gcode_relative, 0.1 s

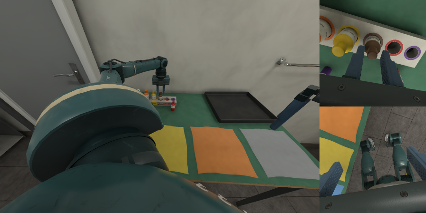R 352 15 349, 0 0 -100, 0 -100 0, 110. L 394 625 95, -1 1 -100, 87 -49 -1, 28. Base. Head 60 41. Camera 71 73 520, 37 65 -66, 87 -50 0

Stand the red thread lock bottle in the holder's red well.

T2 G91 G1 X0.4 Y-2.4 Z7.6
